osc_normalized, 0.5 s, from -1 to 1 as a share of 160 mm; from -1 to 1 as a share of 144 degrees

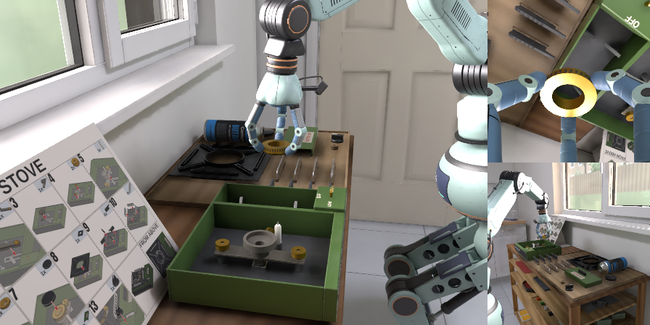R 439 412 169, 7 0 -100, 0 100 0, 51, tips 0 -34 146, 29 17 146, -30 17 146. Base. Camera 293 1330 497, 21 -91 -37, -98 -22 -3

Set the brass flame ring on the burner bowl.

[0.000, 0.000, 0.000, 0.000, 0.000, 0.000, 0.49, 0.000, 0.000, 0.000, 0.000, 0.000, 0.000, 0.000, 0.000, 0.000, -0.012, 0.489, 0.000]
